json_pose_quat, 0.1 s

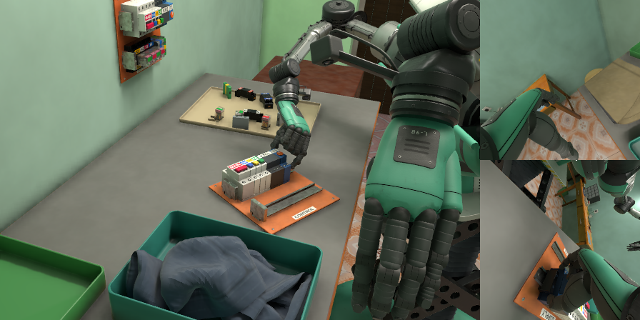R 423 -88 53, 40 28 -87, -57 82 1, 37, tips 15 11 125, 15 82 126, 6 43 75, -10 40 66, -22 39 60. L 470 577 327, -1 1 -100, -42 -91 0, 96, tips 15 12 123, 21 -106 124, 4 -106 125, -13 -107 122, -28 -104 102. Base. Camera 641 903 628, -9 -86 -50, -100 8 4
{"right": {"position": [0.423, -0.088, 0.053], "rotation": [0.241, -0.287, 0.924, 0.078], "gripper": 0.037, "thumb": [0.015, 0.011, 0.125], "index": [0.015, 0.082, 0.126], "middle": [0.006, 0.043, 0.075], "ring": [-0.010, 0.040, 0.066], "little": [-0.022, 0.039, 0.060]}, "left": {"position": [0.470, 0.577, 0.327], "rotation": [0.003, -0.977, 0.215, 0.004], "gripper": 0.096, "thumb": [0.015, 0.012, 0.123], "index": [0.021, -0.106, 0.124], "middle": [0.004, -0.106, 0.125], "ring": [-0.013, -0.107, 0.122], "little": [-0.028, -0.104, 0.102]}, "base": [0.000, 0.000, 0.000]}

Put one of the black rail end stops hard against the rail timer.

{"right": {"position": [0.423, -0.087, 0.042], "rotation": [0.272, -0.285, 0.915, 0.088], "gripper": 0.036, "thumb": [0.015, 0.012, 0.124], "index": [0.015, 0.081, 0.126], "ring": [-0.010, 0.040, 0.067], "little": [-0.021, 0.039, 0.060]}, "left": {"position": [0.471, 0.577, 0.326]}}
